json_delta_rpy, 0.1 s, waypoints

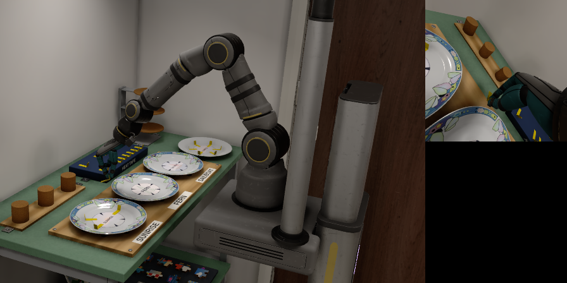R 513 8 65, -13 -3 -99, 97 20 -13, 0, tips 12 35 105, 14 44 106, 5 37 59. Base. Camera -238 1326 731, 30 -89 -34, -94 -34 8

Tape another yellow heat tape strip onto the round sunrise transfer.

{"arm": {"position": {"x": -79.7, "y": 76.5, "z": -2.9}, "rotation": {"roll": 0.2, "pitch": 0.6, "yaw": 6.5}, "thumb": {"thumb_x": 1.1, "thumb_y": 3.2, "thumb_z": -1.7}, "index": {"index_x": 0.8, "index_y": -4.7, "index_z": -1.5}, "middle": {"middle_x": 0.0, "middle_y": -0.1, "middle_z": 1.5}}, "base": {"forward": -0.1, "left": -0.1, "turn_left": 0.0}}
